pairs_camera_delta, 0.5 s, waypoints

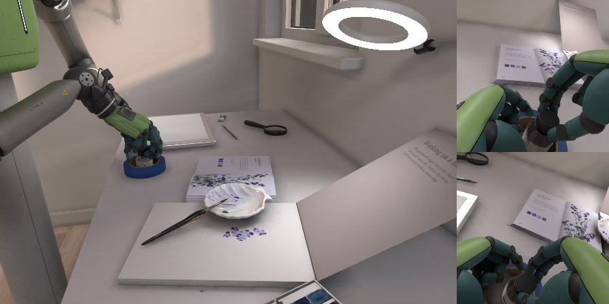R -228 -8 880, 0 77 64, 100 5 -6, 21, tips 17 28 124, 23 66 126, 6 62 125, -10 43 56, -22 42 51. L -230 10 908, 10 88 -47, -99 6 -9, 40, tips 15 -9 124, 15 -84 125, 6 -44 74, -10 -40 66, -21 -39 60. Camera 385, -3 -93 -37

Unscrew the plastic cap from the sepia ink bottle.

R: position x=+1 y=+0 z=+0 rotation rx=-0.5 ry=-0.4 rz=+0.9 grip=-15 thumb thumb_x=+0 thumb_y=+16 thumb_z=-5 index index_x=-2 index_y=-11 index_z=-3 middle middle_x=+0 middle_y=-5 middle_z=-2 ring ring_x=+0 ring_y=+0 ring_z=+0 little little_x=+0 little_y=+0 little_z=+0 | L: position x=+0 y=+0 z=+0 grip=+1 thumb thumb_x=+0 thumb_y=+0 thumb_z=+0 index index_x=+0 index_y=+0 index_z=+0 middle middle_x=+0 middle_y=+0 middle_z=-1 ring ring_x=+0 ring_y=+0 ring_z=+0 little little_x=+0 little_y=+0 little_z=-1
